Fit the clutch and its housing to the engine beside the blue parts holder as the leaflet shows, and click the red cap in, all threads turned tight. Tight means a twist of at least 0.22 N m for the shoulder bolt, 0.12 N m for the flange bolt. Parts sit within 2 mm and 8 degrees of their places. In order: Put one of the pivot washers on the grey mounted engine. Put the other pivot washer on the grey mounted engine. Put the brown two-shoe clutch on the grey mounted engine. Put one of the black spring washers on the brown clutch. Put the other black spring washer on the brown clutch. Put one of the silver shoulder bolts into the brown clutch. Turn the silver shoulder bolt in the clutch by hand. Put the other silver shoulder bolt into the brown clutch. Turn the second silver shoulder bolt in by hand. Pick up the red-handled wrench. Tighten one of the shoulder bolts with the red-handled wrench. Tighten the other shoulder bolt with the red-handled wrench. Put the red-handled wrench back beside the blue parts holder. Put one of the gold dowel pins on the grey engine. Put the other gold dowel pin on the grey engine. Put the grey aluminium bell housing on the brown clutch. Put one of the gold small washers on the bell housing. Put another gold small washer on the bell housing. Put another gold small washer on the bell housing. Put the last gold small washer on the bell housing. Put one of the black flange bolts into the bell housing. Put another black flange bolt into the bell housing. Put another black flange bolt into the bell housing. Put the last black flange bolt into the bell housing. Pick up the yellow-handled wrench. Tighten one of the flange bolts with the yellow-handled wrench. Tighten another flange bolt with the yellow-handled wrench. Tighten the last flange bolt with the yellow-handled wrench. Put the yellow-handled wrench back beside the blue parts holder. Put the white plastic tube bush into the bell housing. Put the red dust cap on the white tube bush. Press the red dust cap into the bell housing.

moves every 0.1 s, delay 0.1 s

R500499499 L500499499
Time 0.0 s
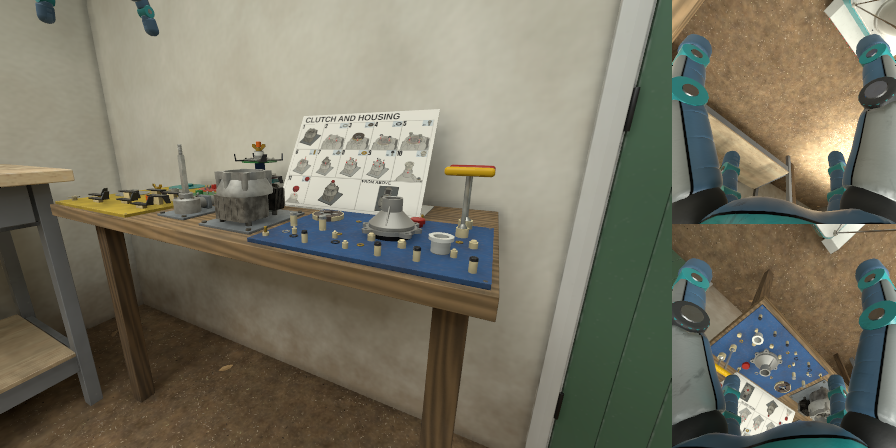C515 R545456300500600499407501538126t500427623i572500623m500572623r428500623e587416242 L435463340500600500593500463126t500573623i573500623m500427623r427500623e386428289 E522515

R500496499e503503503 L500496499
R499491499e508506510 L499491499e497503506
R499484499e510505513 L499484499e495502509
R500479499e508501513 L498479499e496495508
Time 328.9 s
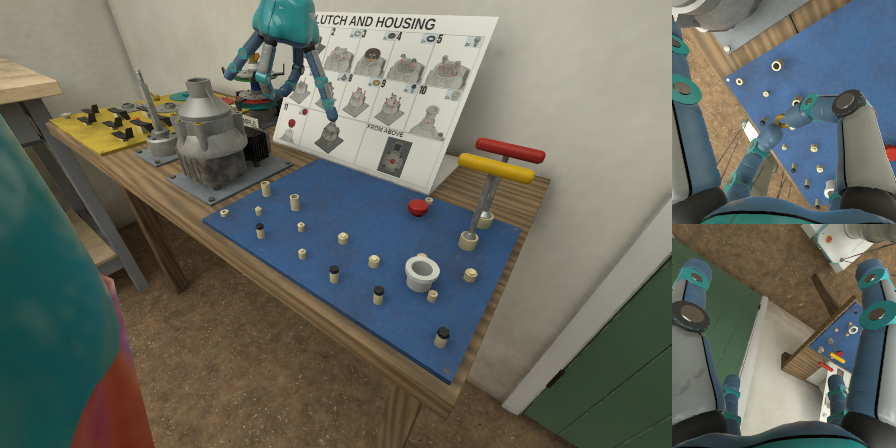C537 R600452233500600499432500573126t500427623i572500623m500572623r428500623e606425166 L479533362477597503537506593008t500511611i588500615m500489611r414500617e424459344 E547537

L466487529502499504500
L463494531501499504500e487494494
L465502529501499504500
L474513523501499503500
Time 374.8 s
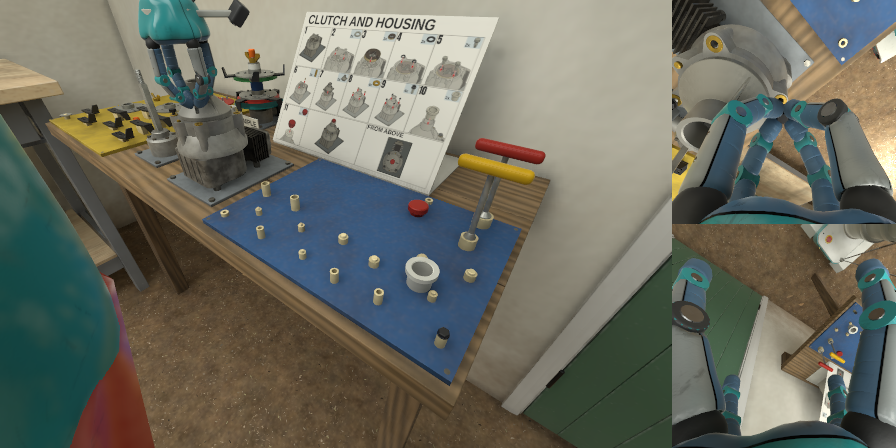C537 R600452233500600499432500573126t500427623i572500623m500572623r428500623e606425166 L447535365501600500579500439008t500509622i510500623m500488623r490500622e395449324 E547537

hold
hold
hold
L499503499
L498507499
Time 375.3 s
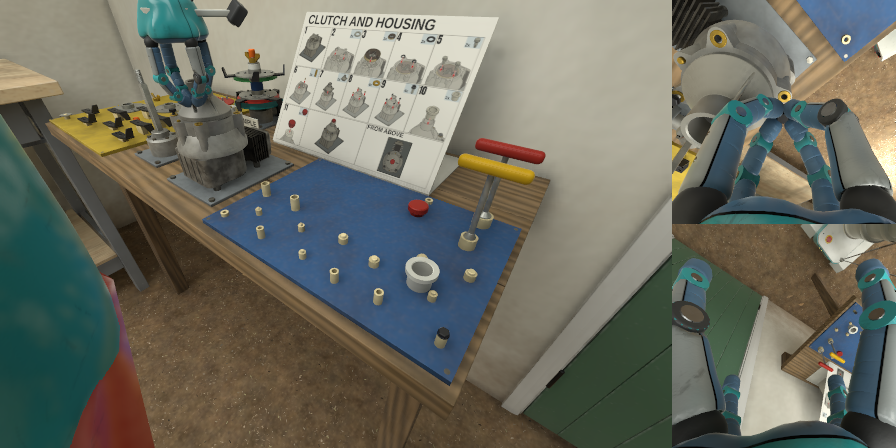C537 R600452233500600499432500573126t500427623i572500623m500572623r428500623e606425166 L446535366500600500579500439008t500509622i510500623m500488623r490500622e395449324 E547537

L498509499
L499509499
L500507499
L500504500
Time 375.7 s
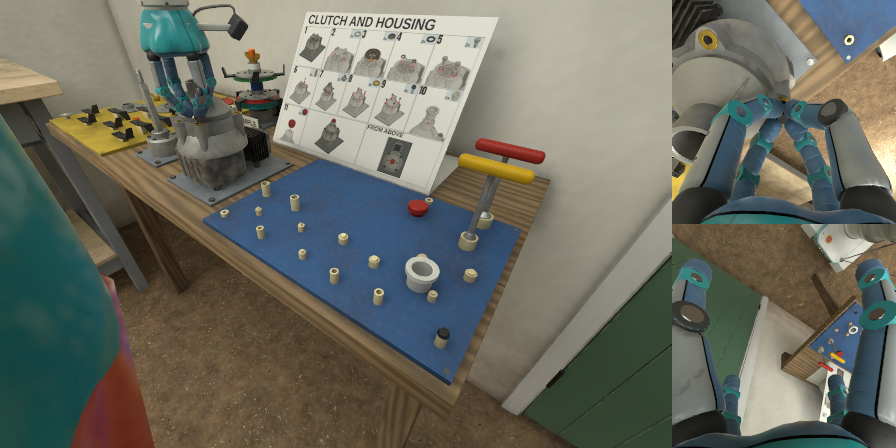C537 R600452233500600499432500573126t500427623i572500623m500572623r428500623e606425166 L446539365500600500579500439008t500509622i510500623m500488623r490500622e396450325 E547537

L499502500i492501496m500508495r506501497
hold
L499501499499501500500
hold
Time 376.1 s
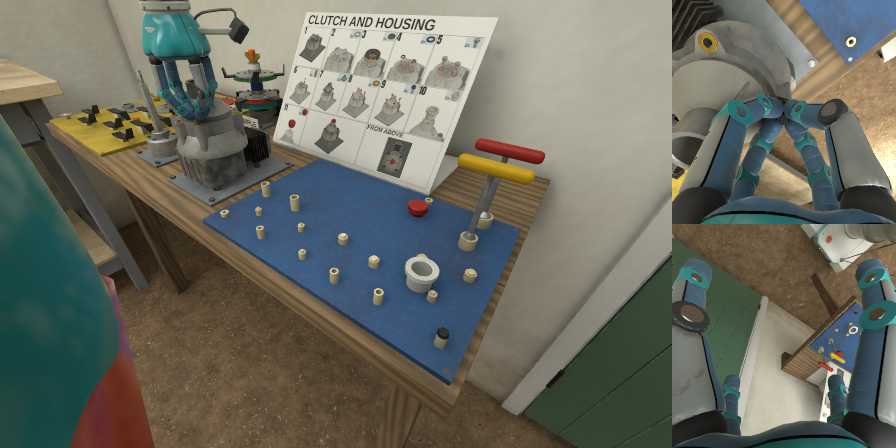C537 R600452233500600499432500573126t500427623i572500623m500572623r428500623e606425166 L446540366500600500579500439007t500509622i510500623m500489622r490500622e396450326 E547537

hold
L499499499500500500500
L499498499
hold
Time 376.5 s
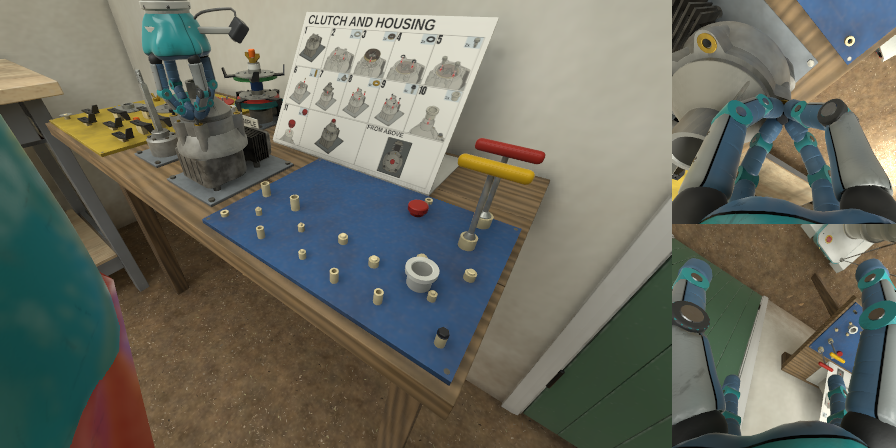C537 R600452233500600499432500573126t500427623i572500623m500572623r428500623e606425166 L446540366500600500579500439007t500509622i510500623m500489622r490500622e396450326 E547537

L498499499
hold
L499500500
L499501500
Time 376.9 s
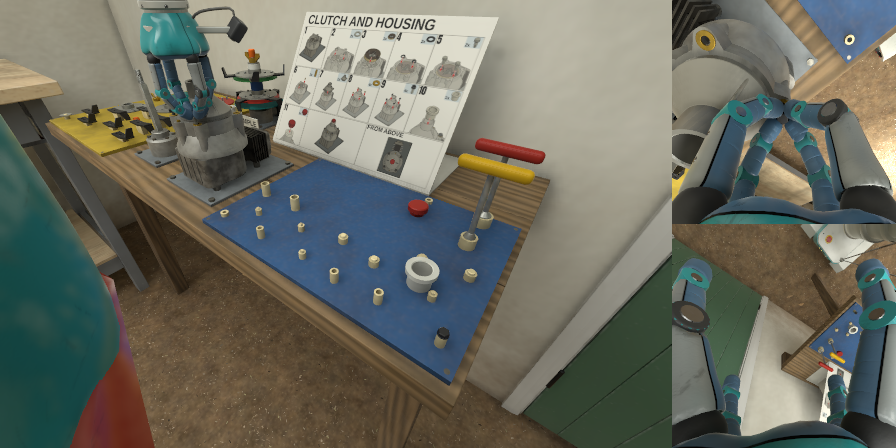C537 R600452233500600499432500573126t500427623i572500623m500572623r428500623e606425166 L446539366500600500579500439007t500509622i510500623m500489622r490500622e396450325 E547537

Li492501496m500507497r507501497
L499501499
hold
hold
L499500500
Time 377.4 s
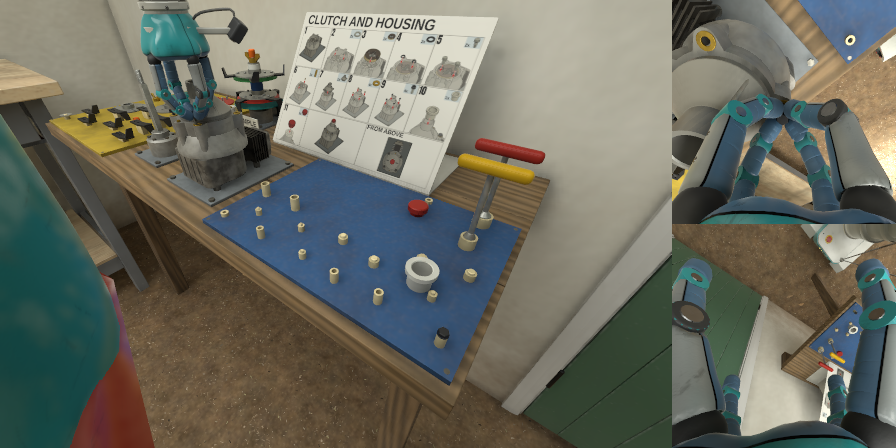C537 R600452233500600499432500573126t500427623i572500623m500572623r428500623e606425166 L446540366500600500579500439007t500509622i510500623m500488622r490500623e396450325 E547537

L499498500
L500498500
L502499500
Li492501496r507501497
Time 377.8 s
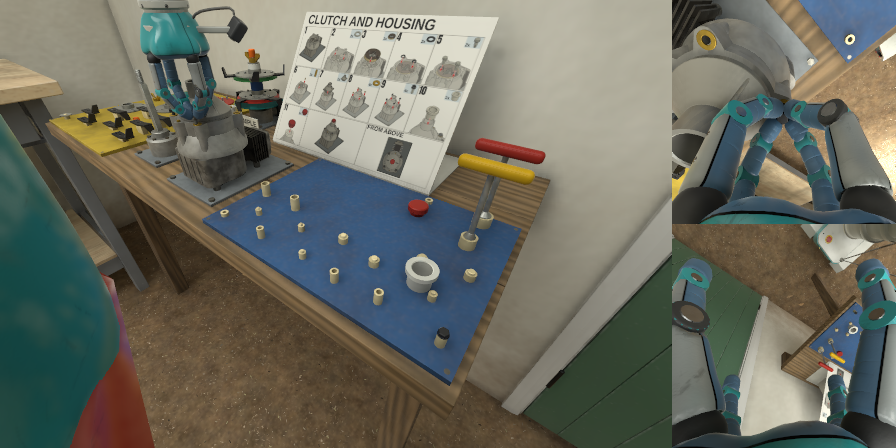C537 R600452233500600499432500573126t500427623i572500623m500572623r428500623e606425166 L446539366500600500579500439007t500509622i510500623m500488622r490500623e396450325 E547537

Li492501496r507501497
L500500499i492501496r507501497
L500501499i492501496r507501497
Li492501496r507501497
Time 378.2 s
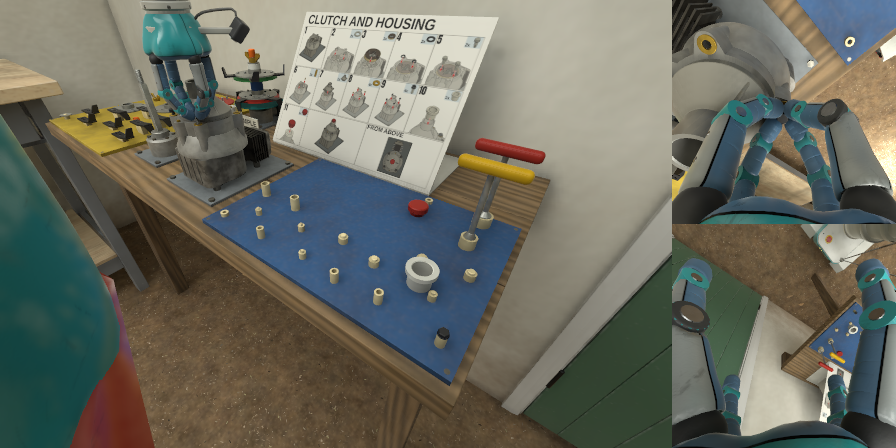C537 R600452233500600499432500573126t500427623i572500623m500572623r428500623e606425166 L446540366500600500579500439008t500509622i510500623m500488622r490500623e396450326 E547537

L499500500i492501496r507501497
Li492501495m499507497r507501496
Li492501496m499507497r507501496
Li492501496m499507497r507501496
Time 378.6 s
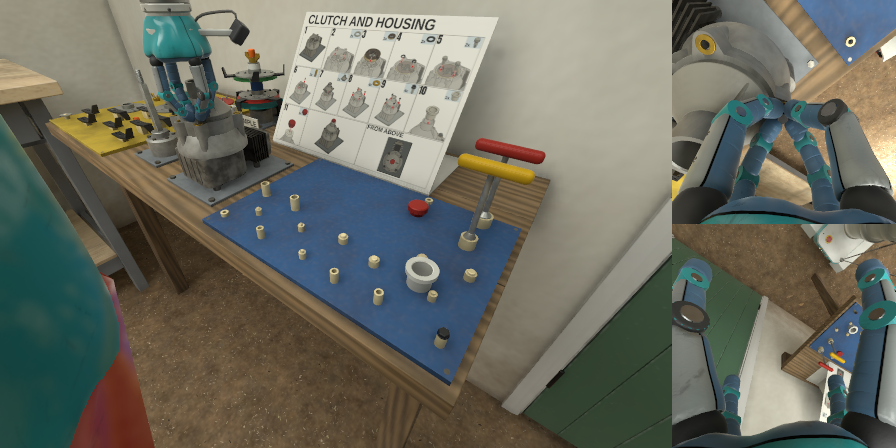C537 R600452233500600499432500573126t500427623i572500623m500572623r428500623e606425166 L446540366500600500579500439008t500509622i510500623m500488622r490500623e396451326 E547537

Li492501496m499507497r507501497
L500500499i492501496m499507497r507501497
Li492501496m499507497r507501497
Li492501496r507501496
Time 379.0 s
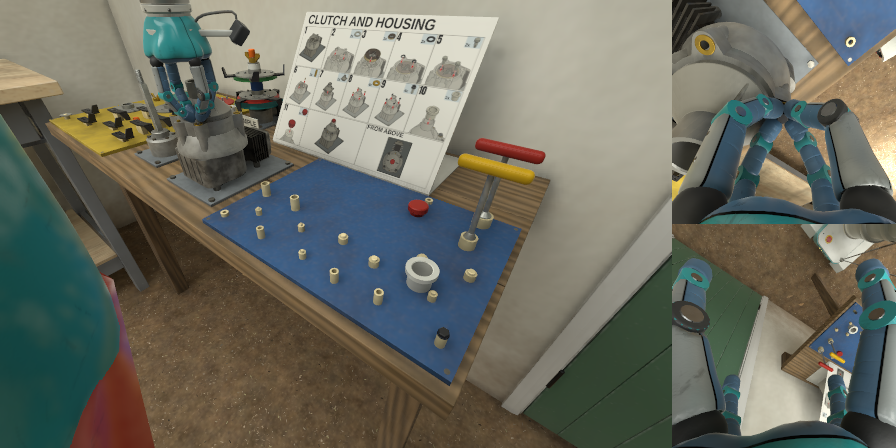C537 R600452233500600499432500573126t500427623i572500623m500572623r428500623e606425166 L446541366500600500579500439008t500509622i510500623m500488623r490500623e396451326 E547537

L500500500i492501496m499507496r507501496
Li492501496m499507496r507501496
Li492501496m499507497r507501497
Li492501496m499506497r507501497
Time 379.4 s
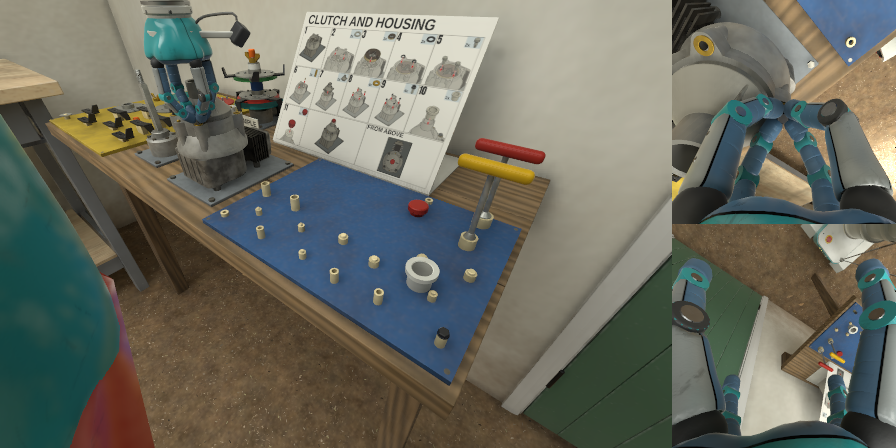C537 R600452233500600499432500573126t500427623i572500623m500572623r428500623e606425166 L446541366500600500579500439007t500509622i510500623m500489622r490500622e397451326 E547537

Li494501497m499505498r505501498
Lt500499499i498500499m500502499r502500499
Lt500501500i501500500m500499500r499500500
Lt500502500i502500500m500498500r498500500
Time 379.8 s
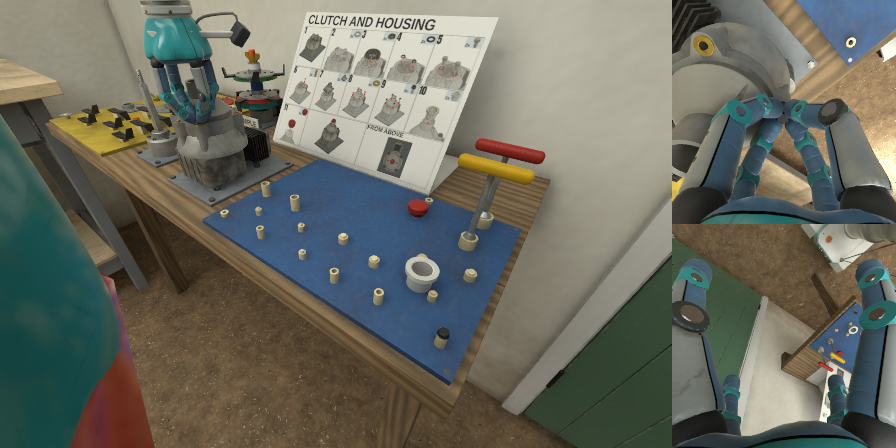C537 R600452233500600499432500573126t500427623i572500623m500572623r428500623e606425166 L446541366500600500579500439008t500510622i510500623m500488623r489500623e397451326 E547537

Lt500502500i502500500m500498500
Lm500498500
hold
Lm500498501
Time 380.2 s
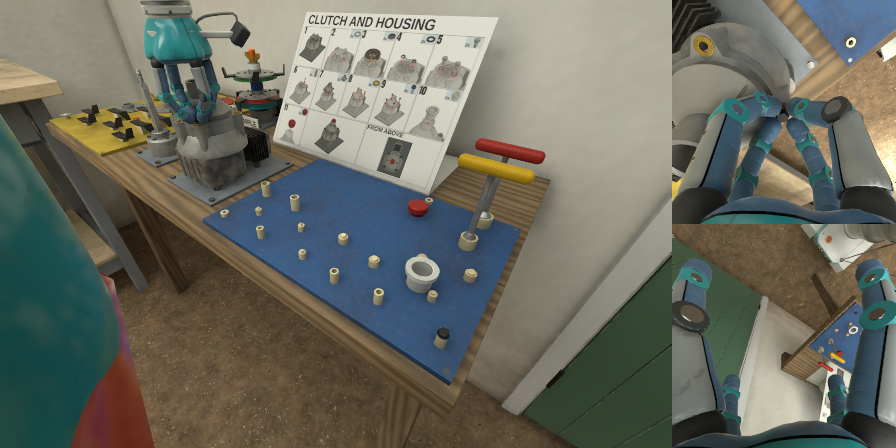C537 R600452233500600499432500573126t500427623i572500623m500572623r428500623e606425166 L446541366500600500579500439011t500512622i512500623m500487622r488500623e397451326 E547537

Lm500498501
Lm500497501
hold
L499498500t500504500i504500500m500493501r496500500
L499495500t500505500i505500500m500492501r495500500
L500492500m500491501
L500491499m500493501
L501491498500499500500m500501500
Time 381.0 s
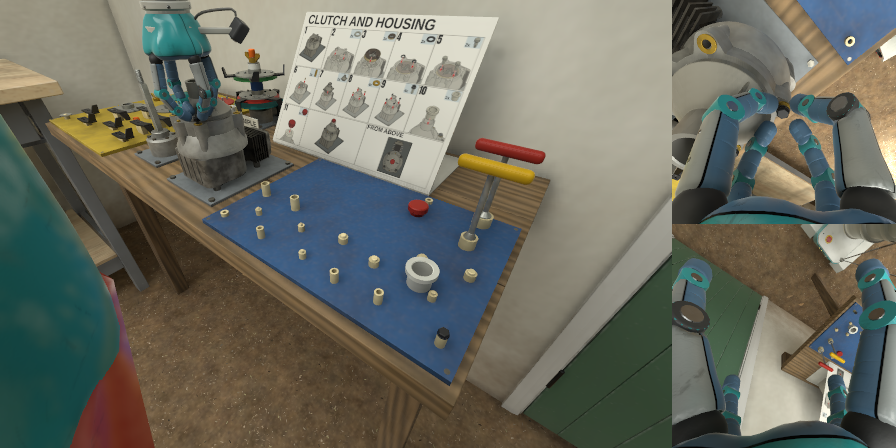C537 R600452233500600499432500573126t500427623i572500623m500572623r428500623e606425166 L446539366500600500579500439023t500516622i516500623m500480623r484500623e396450325 E547537

L506492493500495500500m500504500
L514495486500491500500t500501501
L524499476500487499500
L532503469500483499500
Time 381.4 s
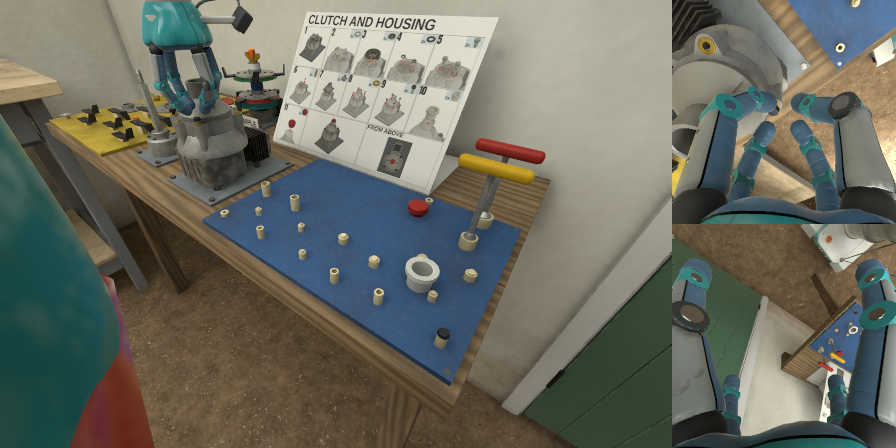C537 R600452233500600499432501573126t500427623i572500623m500572623r428500623e606425166 L449537363500600500583500444023t500517623i517500623m500481623r483500623e396450325 E547537

L536506465500481500500
L536507466500481500500
L530506471500483499500
L524504477500486499500e516508513
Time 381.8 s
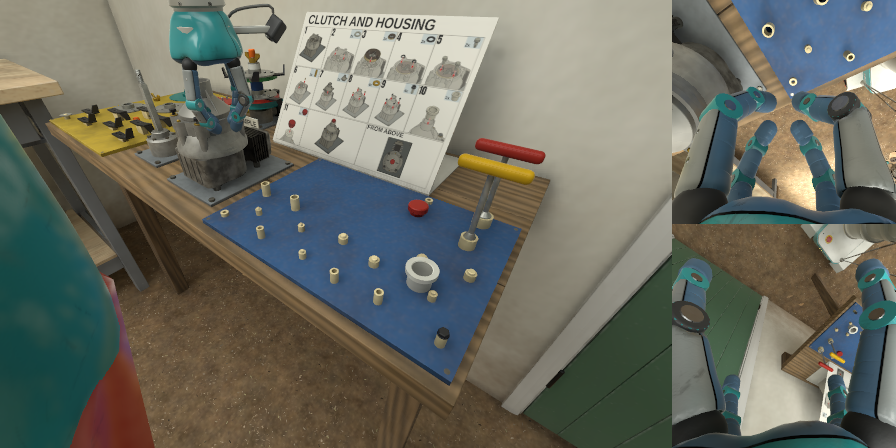C537 R600452233500600499432501573126t500427623i572500623m500572623r428500623e606425166 L464539349500600500595500468023t500518623i517500623m500482623r483500623e401453330 E547537

L521504479500488500500e516506513
L523505478500487500500
L530508470500483499500
L538509463500479499500
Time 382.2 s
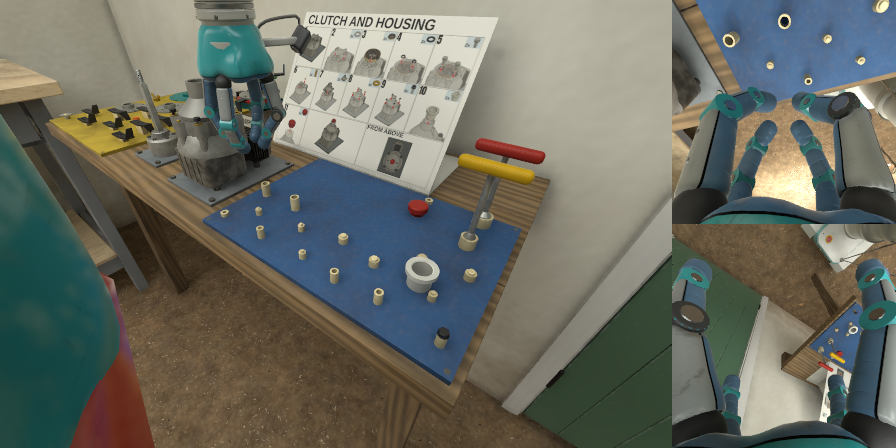C537 R600452233500600499432500573126t500427623i572500623m500572623r428500623e606425166 L474541339500600500599500487022t500518623i517500623m500482623r483500623e408457336 E547537

L543510459500476500500
L545510457500475499500e555526522
L542509459500477499500e558525516
L536508464500479499500e552522510
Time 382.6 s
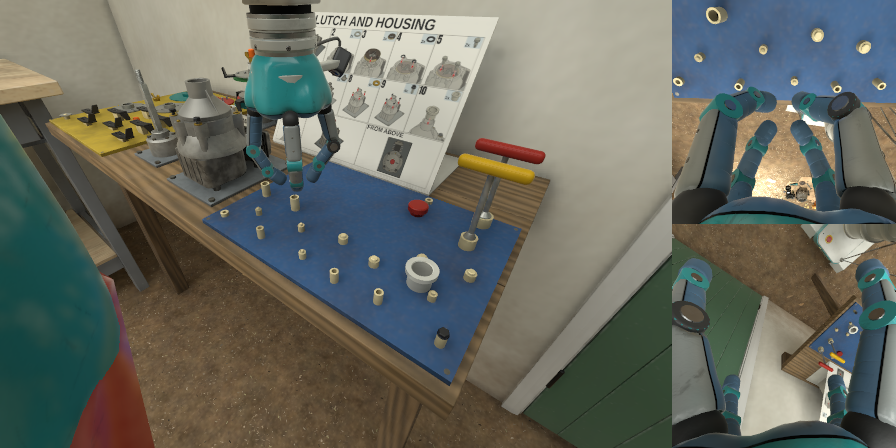C537 R600452233500600499432501573126t500427623i572500623m500572623r428500623e606425166 L492546322500600500598500520022t500518623i517500623m500482623r483500623e427468346 E547537

L529506471500483500500
L523505477499487500500
L522505479499487499500
L523506477500486499500
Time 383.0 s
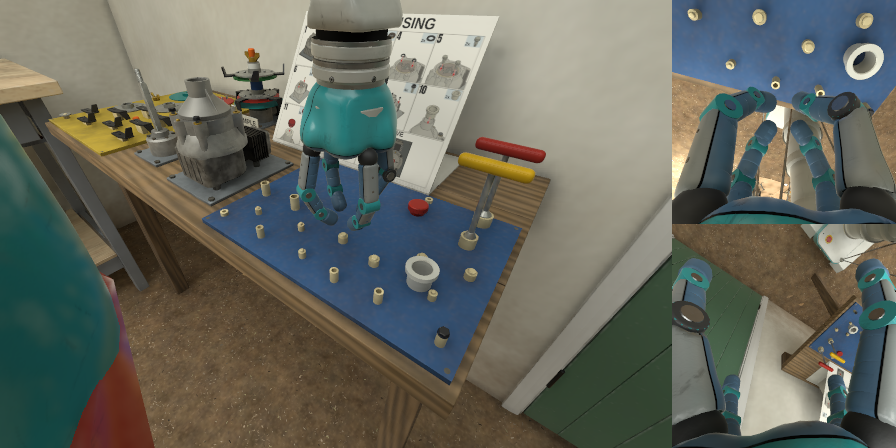C537 R600451233500600499432500573126t500427623i572500623m500572623r428500623e606425166 L505549309500600500590500543022t500518623i517500623m500482623r483500623e447476349 E547537

L530507471500483500500
L536509465500481500500
L535511465500481499500e550521484
L530511470500483499500
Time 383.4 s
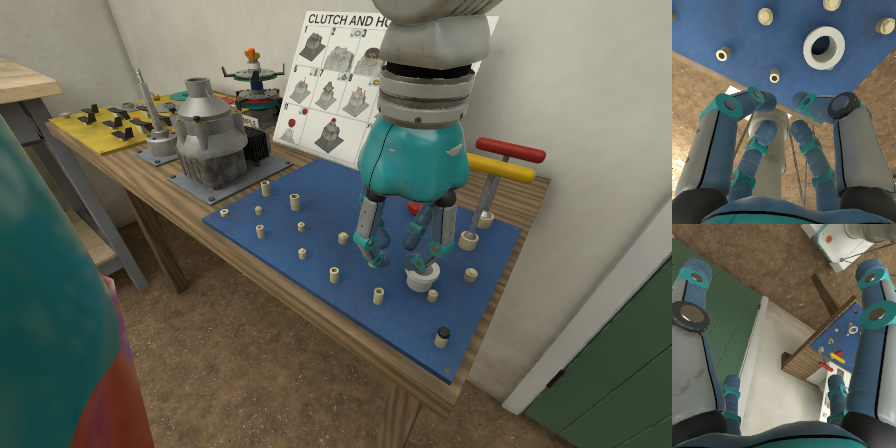C537 R600452233500600499432501573126t500427623i572500623m500572623r428500623e606425166 L518553297500600500577500564022t500518623i517500623m500482623r483500623e465485346 E547537

L520509480500487500500
L511507488500492500500
L505504494500496499500
L502502497
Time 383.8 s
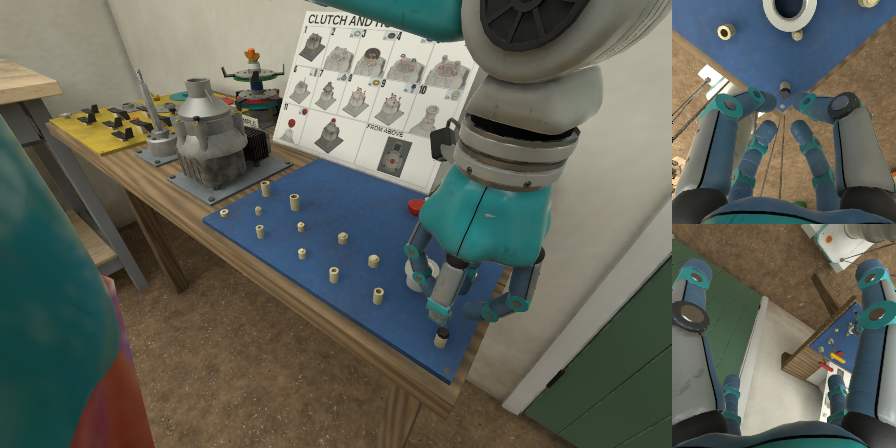C537 R600452233500600499432501573126t500427623i572500623m500572623r428500623e606425166 L527557288500600500563500578022t500518623i517500623m500482623r483500623e478491340 E547537

L500500499500499500500
hold
hold
L499505499
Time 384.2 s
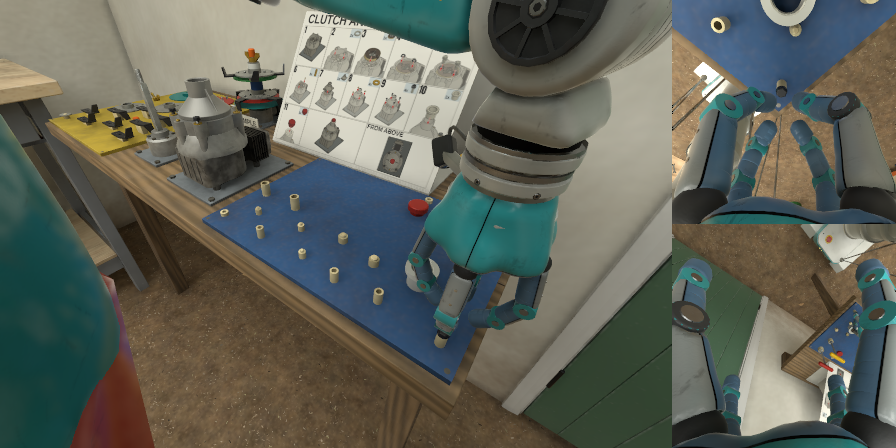C537 R600452233500600499432500573126t500427623i572500623m500572623r428500623e606425166 L528558288500600500561500579022t500518623i517500623m500482623r483500623e479492340 E547537

L498512499
L497517500
L497519500
L499516500
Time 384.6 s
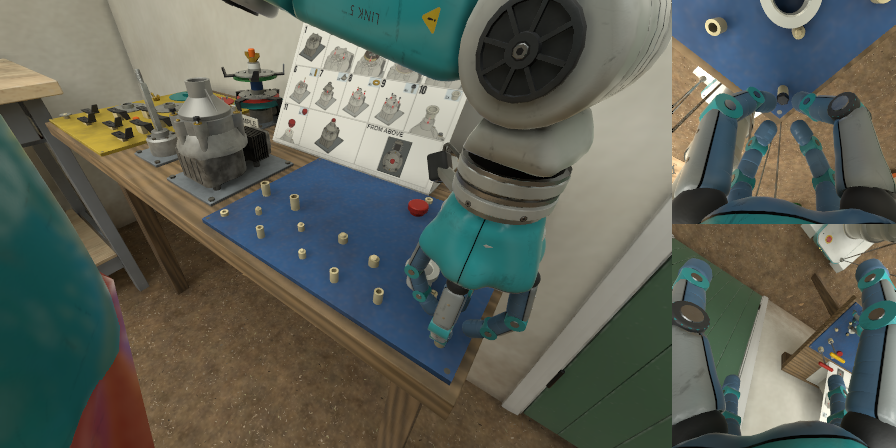C537 R600452233500600499432500573126t500427623i572500623m500572623r428500623e606425166 L527563288500600500561500579022t500518623i517500623m500482623r483500623e478495339 E547537

L499510499
L500504499
hold
hold
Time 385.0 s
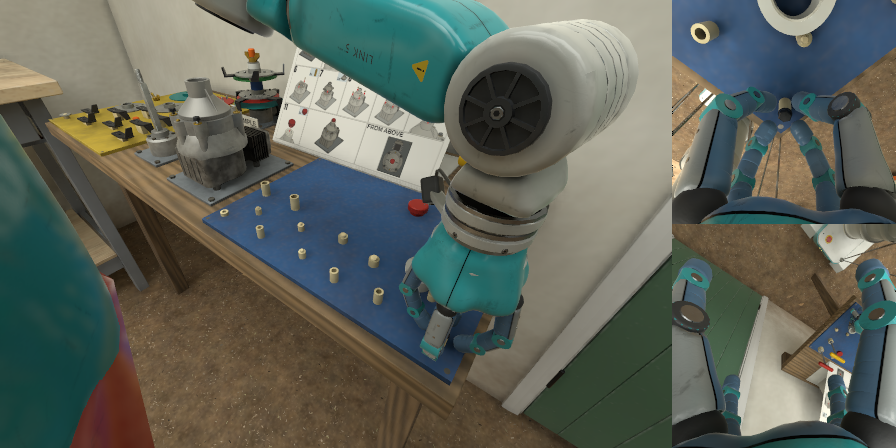C537 R600452233500600499432500573126t500427623i572500623m500572623r428500623e606425166 L527568288500600500561500579022t500518623i517500623m500482623r483500623e478498338 E547537

L499498500
Lt500495500i496500500m500504500r504500500
Lt500494500i495500500
Lt500494500i495500500m500505500r505500500
Lt500494500i495500500m500505500r505500500
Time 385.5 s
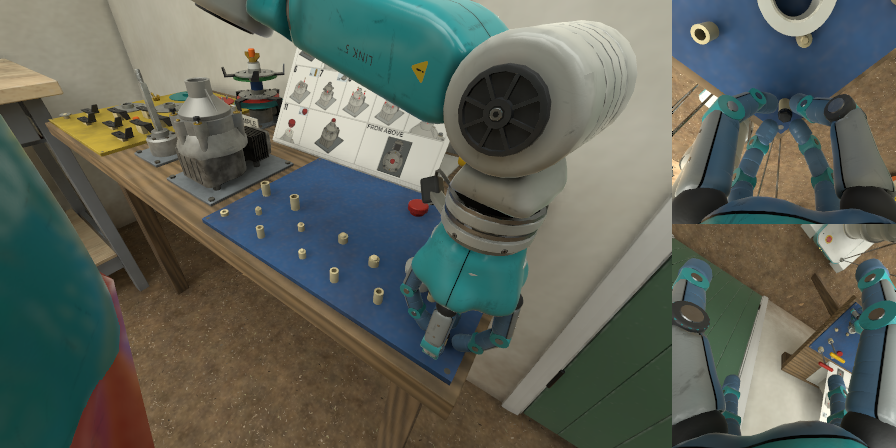C537 R600452233500600499432500573126t500427623i572500623m500572623r428500623e606425166 L527568288500600500561500579016t500514624i515500623m500485623r485500623e477498338 E547537

Lt500494500i495500500m500505500r505500500
Lt500499499i495500500m500505500r505500500
Lt500498498i498500499m500501499r502500499
Lt500494496i494500496m500506496r507500496
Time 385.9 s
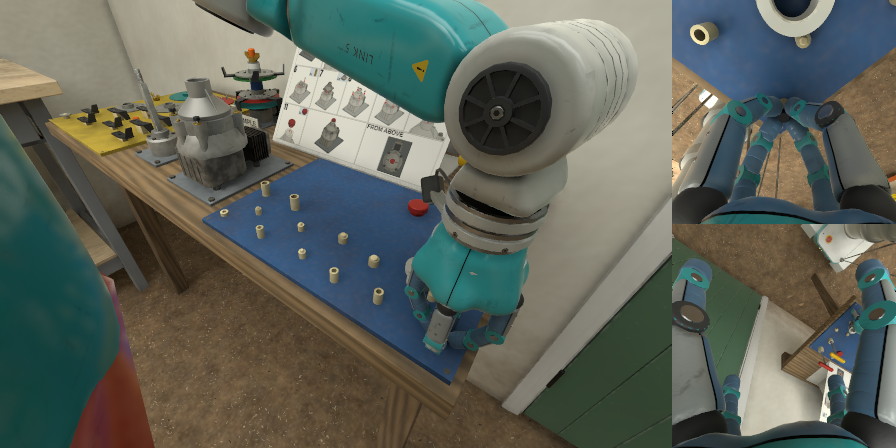C537 R600452233500600499432500573126t500427623i572500623m500572623r428500623e606425166 L527568288500600500561500579009t500511624i511500624m500489624r489500624e477498339 E547537

Lt500491496i491500494m500508495r510500494
Lt500492497i491500495
hold
Lt500494497
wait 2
L499496499
L499492499
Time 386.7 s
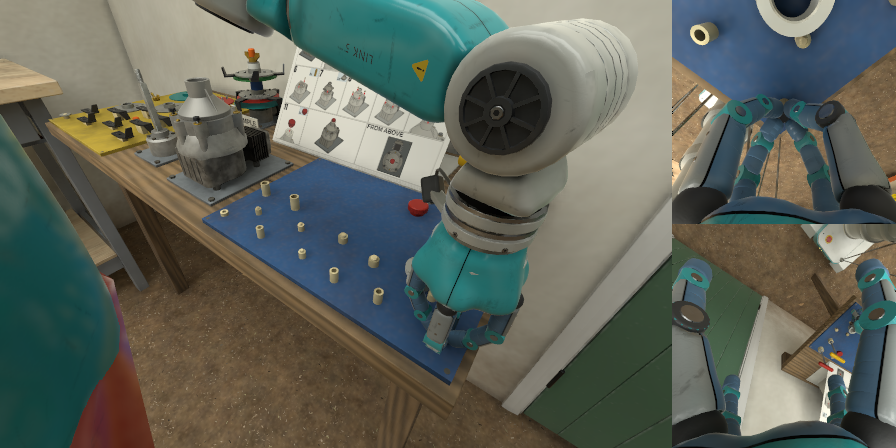C537 R600452233500600499432500573126t500427623i572500623m500572623r428500623e606425166 L527568288500600500561500579006t500509623i510500623m500490622r489500623e477498339 E547537

L499490499
L499489500
L495489506
L489489514
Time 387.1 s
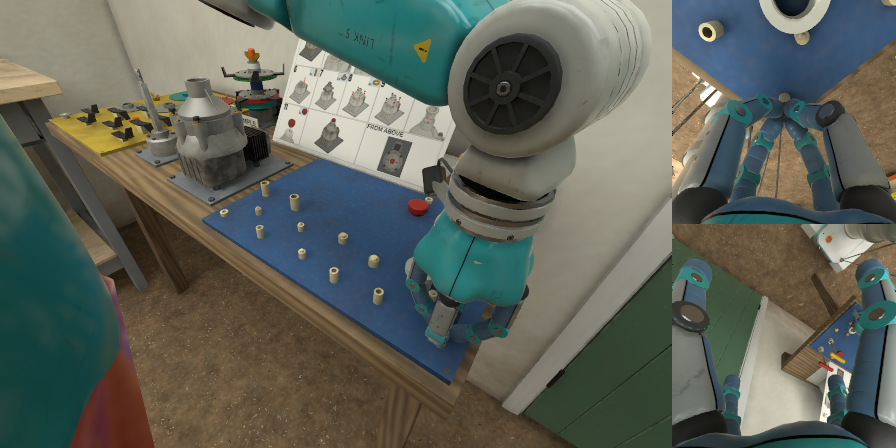C537 R600452233500600499432500573126t500427623i572500623m500572623r428500623e606425166 L527565288500600500562500579006t500509623i510500623m500490622r489500623e477496339 E547537

L480487525
L474485533
L470485539e454475517
L469485540
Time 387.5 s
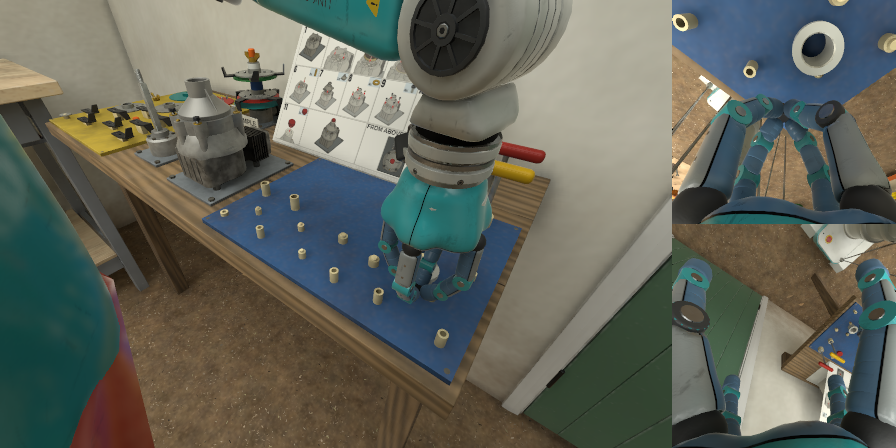C537 R600452233500600499432500573126t500427623i572500623m500572623r428500623e606425166 L520560298500600500561500579006t500509623i510500623m500490622r489500623e466490345 E547537

L474486534
L478489527
L481490525
L479490527
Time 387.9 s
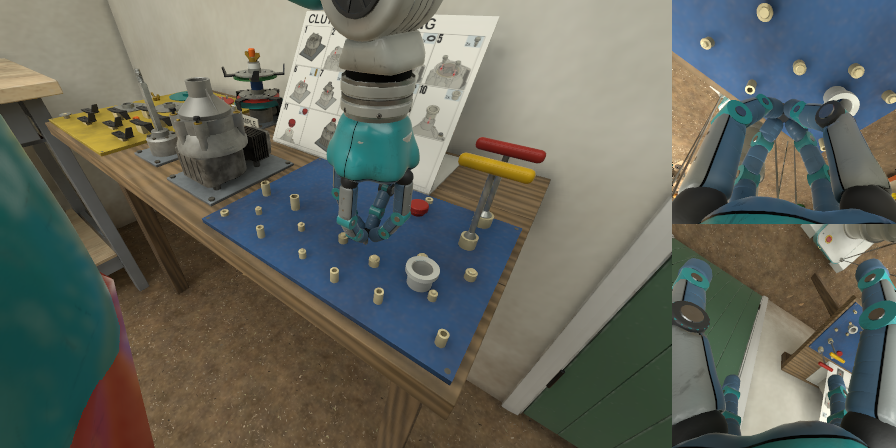C537 R600451233500600499432500573126t500427623i572500623m500572623r428500623e606425166 L508555312500600500561500579006t500509623i510500623m500490622r489500623e448481349 E547537

L473487534
L466484542
L463482548
L462482550e457470486
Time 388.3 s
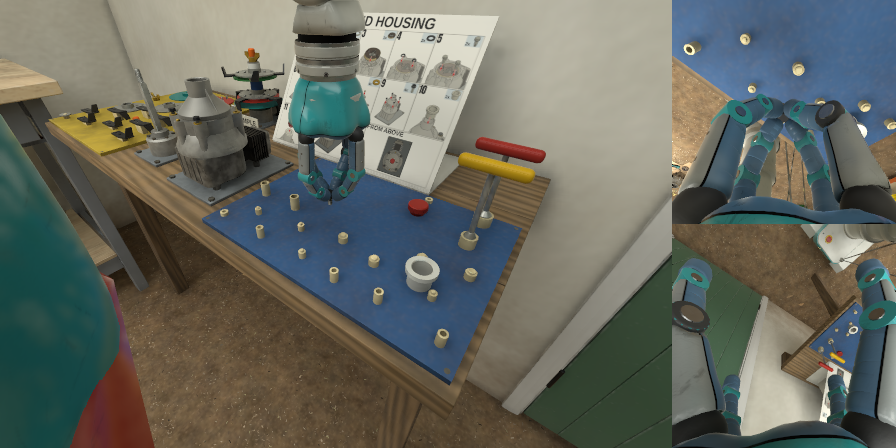C537 R600452233500600499432500573126t500427623i572500623m500572623r428500623e606425166 L497550327501600500561500579006t500509623i510500623m500490622r489500623e431472347 E547537

L463482548500500501500e464474485
L465483545
L471486537
L477489529
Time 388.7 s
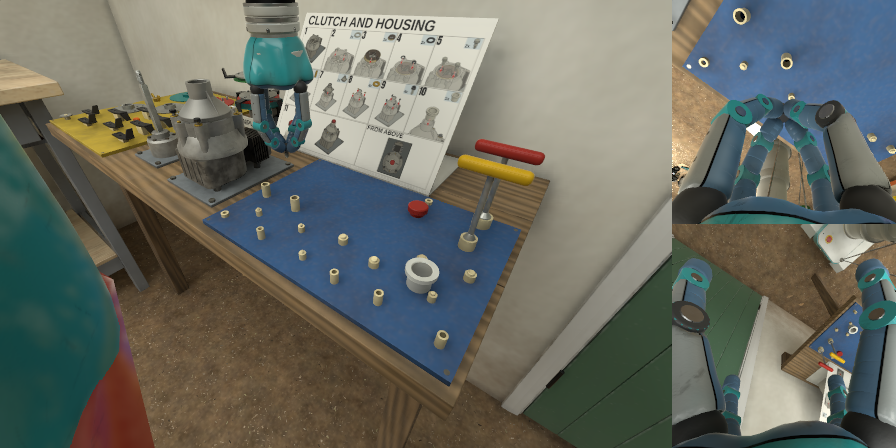C537 R600452233500600499432501573126t500427623i572500623m500572623r428500623e606425166 L482543348500600499561500579006t500509623i510500623m500490622r489500623e414462341 E547537

L480490525
L480490526
L475488532
L470487538
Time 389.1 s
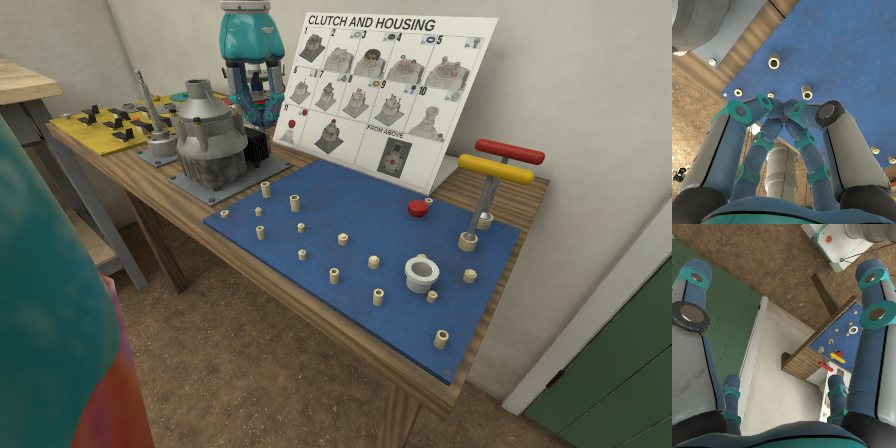C537 R600452233500600499432500573126t500427623i572500623m500572623r428500623e606425166 L473539360500600499561500579006t500509623i510500623m500490622r489500623e408458337 E547537

L469488539
L472491535
L480495525
L488499514
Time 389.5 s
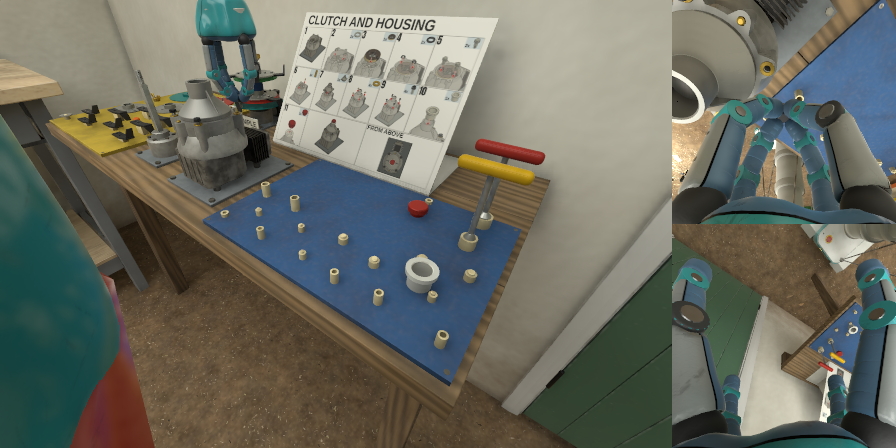C537 R600452233500600499432500573126t500427623i572500623m500572623r428500623e606425166 L460535376501600499561500579006t500509623i510500623m500490622r489500623e405457335 E547537

L494500507
L497500503r510500495
hold
hold
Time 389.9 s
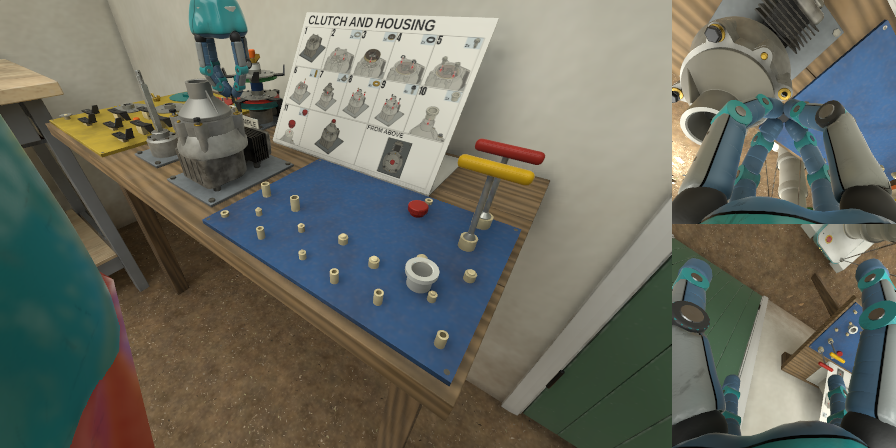C537 R600452233500600499432500573126t500427623i572500623m500572623r428500623e606425166 L457535381501600500561500579006t500509623i510500623m500490622r489500623e405457335 E547537

L500499500
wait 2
L500502499
L501506498
L501508499
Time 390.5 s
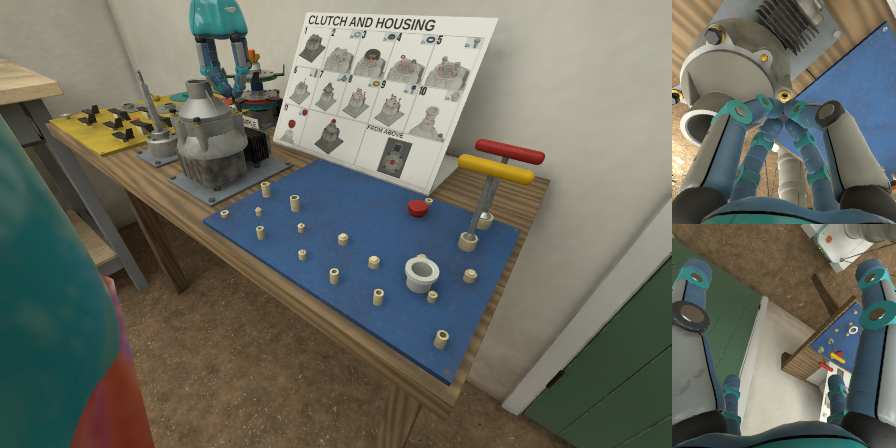C537 R600452233500600499432500573126t500427623i572500623m500572623r428500623e606425166 L457535381501600500561500579006t500509623i510500623m500490622r489500623e405457335 E547537

L500507499
L500506499
L500504499
L499501500
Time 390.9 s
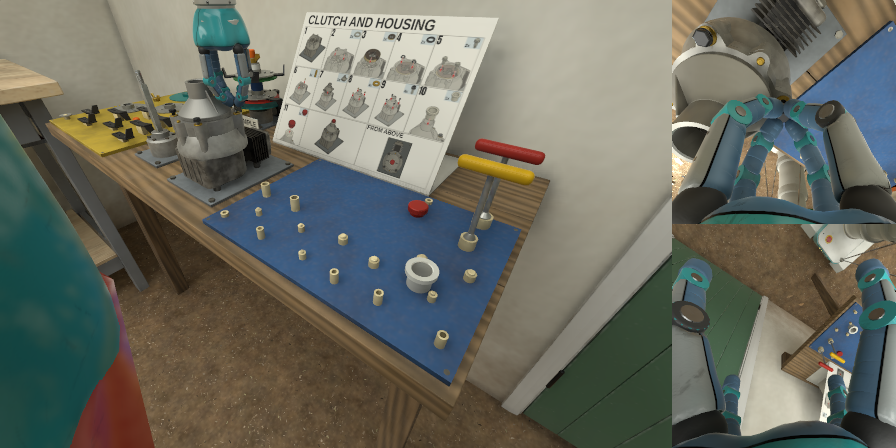C537 R600452233500600499432500573126t500427623i572500623m500572623r428500623e606425166 L458539380500600500561500579006t500509623i510500623m500490622r489500623e406459336 E547537

hold
hold
L499499500500500501500
L499498499t500495498m499507497r511500494
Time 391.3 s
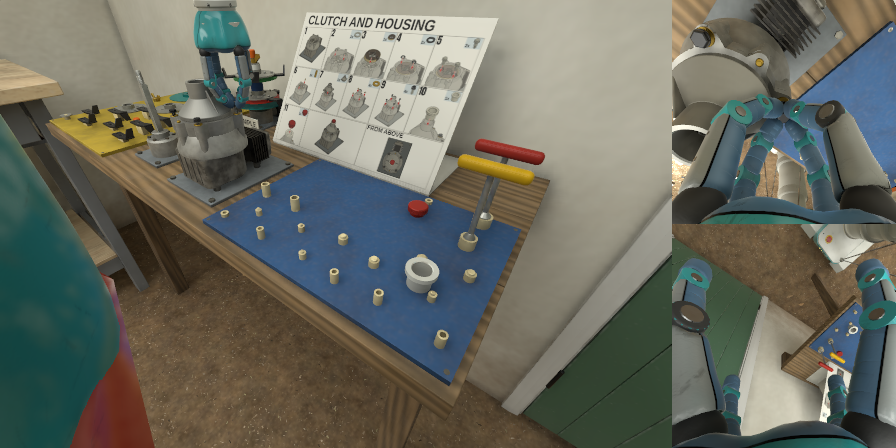C537 R600452233500600499432500573126t500427623i572500623m500572623r428500623e606425166 L458539381501600500561500579006t500509623i510500623m500489622r489500623e406459336 E547537

hold
L500498499
hold
L500499499
L499501499
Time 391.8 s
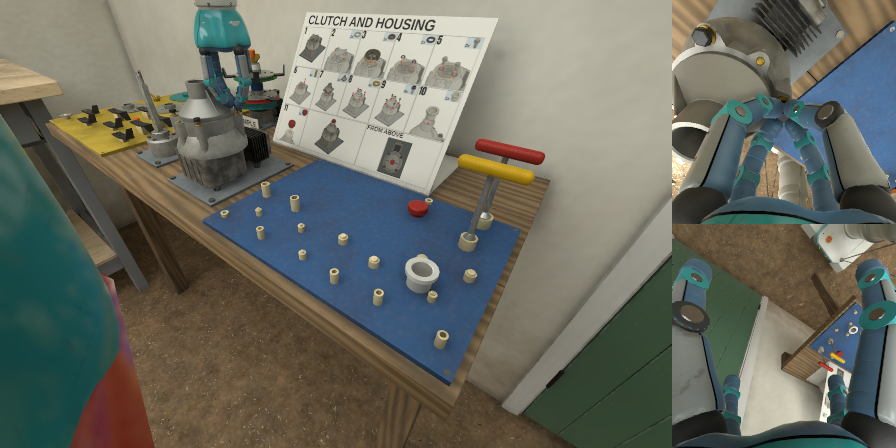C537 R600452233500600499432500573126t500427623i572500623m500572623r428500623e606425166 L458539380500600500561500579006t500509623i510500623m500489623r490500623e406459336 E547537

hold
hold
hold
L499499500
